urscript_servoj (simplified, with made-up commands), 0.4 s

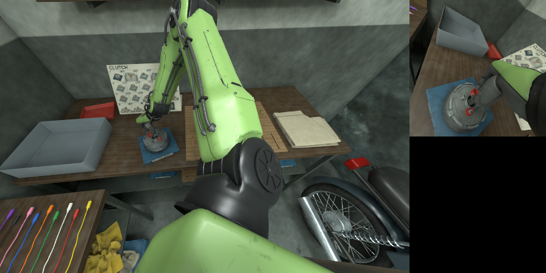R joints -52 132 110 -19 133, 510 -354 124, 1 2 -100, 100 -1 1, 6, tips 15 31 124, 16 60 125, 7 44 68, -10 41 60. Torso joints 753. Base. Head -66 52. Camera 81 -68 651, 25 -56 -79, -91 -41 0
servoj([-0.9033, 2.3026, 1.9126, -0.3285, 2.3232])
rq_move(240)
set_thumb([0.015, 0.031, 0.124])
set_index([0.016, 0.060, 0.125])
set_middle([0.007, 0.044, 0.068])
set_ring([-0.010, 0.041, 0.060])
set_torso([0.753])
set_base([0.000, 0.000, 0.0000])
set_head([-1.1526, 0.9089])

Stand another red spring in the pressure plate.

servoj([-0.9278, 2.3463, 1.9481, -0.3739, 2.3625])
rq_move(255)
set_thumb([0.015, 0.036, 0.123])
set_index([0.016, 0.056, 0.124])
set_middle([0.007, 0.044, 0.067])
set_base([0.000, 0.000, 0.0002])
